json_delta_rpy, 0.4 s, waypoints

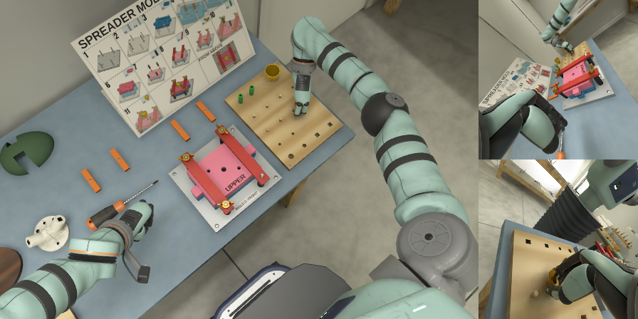R 467 -408 15, -2 1 -100, -68 73 2, 10, tips 13 28 104, 18 52 105, 3 49 105. L 433 85 147, 1 0 -100, -52 85 0, 0, tips 18 -37 68, 15 -39 104, 5 -37 62. Base. Camera 191 33 959, 27 -22 -94, -64 -77 0

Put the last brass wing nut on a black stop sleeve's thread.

{"right": {"position": {"x": -18.3, "y": 44.6, "z": 32.5}, "rotation": {"roll": 0.1, "pitch": -0.2, "yaw": -10.4}, "grip": 0.00, "thumb": {"thumb_x": 1.0, "thumb_y": 11.7, "thumb_z": -4.3}, "index": {"index_x": -1.0, "index_y": -10.6, "index_z": -4.0}, "middle": {"middle_x": 0.1, "middle_y": -3.0, "middle_z": -1.5}}, "left": {"position": {"x": -0.4, "y": 0.3, "z": -0.3}, "rotation": {"roll": 0.3, "pitch": 0.2, "yaw": 0.0}, "thumb": {"thumb_x": 0.2, "thumb_y": -0.4, "thumb_z": -0.4}, "index": {"index_x": -0.2, "index_y": -0.9, "index_z": 0.7}, "middle": {"middle_x": 0.0, "middle_y": 0.0, "middle_z": -0.1}}, "base": {"forward": 0.0, "left": -0.2, "turn_left": 0.0}}
